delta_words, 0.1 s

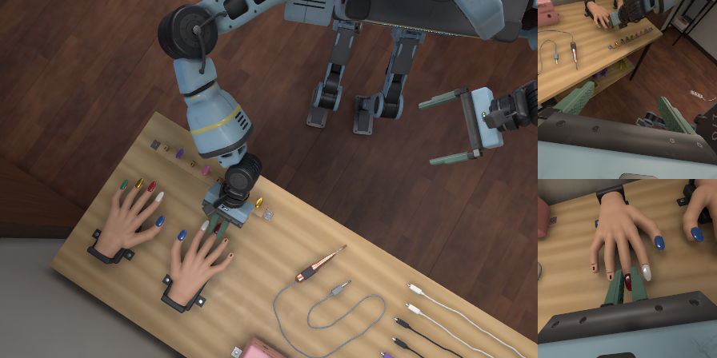R -130 1020 32, -37 71 -59, -85 -1 52, 13. L 342 800 226, -74 66 -9, -15 -4 99, 110. Camera 1069, 0 99 16, 100 0 0

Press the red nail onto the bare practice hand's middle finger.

R down 10 away 1 tipaway 0 close 13 L near 1
